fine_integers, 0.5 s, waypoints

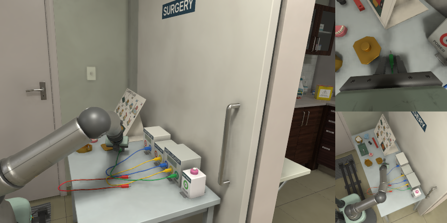R 562 375 17, 31 60 -74, 89 -45 0, 27. Camera 232 -765 549, 46 85 -25, 89 -46 5
56161,37500,1684,-22356,-13749,-8660,2692

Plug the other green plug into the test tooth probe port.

56161,37500,1683,-22350,-13720,-8659,0
